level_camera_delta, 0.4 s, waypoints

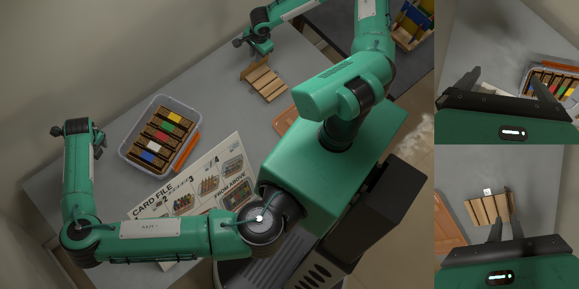R 190 1624 1088, 0 100 0, -64 0 77, 20. L -339 1548 643, 0 100 0, 48 0 88, 110. Base. Camera 1749, 3 91 41, 100 -3 0

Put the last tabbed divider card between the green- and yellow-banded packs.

R504544512500499500500 L500500500 B500500500
